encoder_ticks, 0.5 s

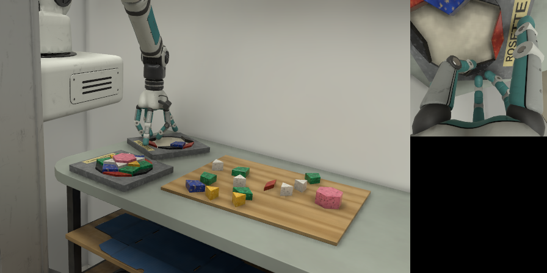R joints -13 72 59 0 49 -77, 726 150 34, 0 0 -100, 0 100 0, 24, tips 0 -21 146, 96 -31 142, 12 17 146, -11 15 146, -98 -32 142. Torso joints 842. Base. Camera -445 -509 416, 89 36 -27, 39 -92 7
1904,2866,2717,2047,2607,1171,24,0,-21,146,96,-31,142,12,17,146,-11,15,146,-98,-32,142,842,0,0,2048

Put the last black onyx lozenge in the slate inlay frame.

1905,2837,2741,2047,2612,1169,27,0,-23,146,101,-32,139,13,18,146,-13,18,146,-101,-33,139,842,0,0,2048
